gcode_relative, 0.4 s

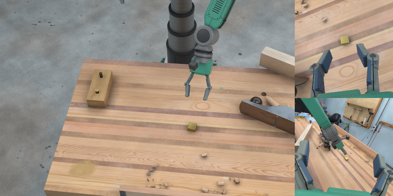R 411 -84 364, 57 82 -7, 82 -57 3, 116. L 649 166 117, 63 -6 -77, -9 -100 1, 54. Camera 1765 320 1481, -61 -18 -77, -21 98 -7

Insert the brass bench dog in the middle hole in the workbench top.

T1 G91 G1 X-0.1 Y0.0 Z0.0
T2 G91 G1 X-12.8 Y1.1 Z24.4
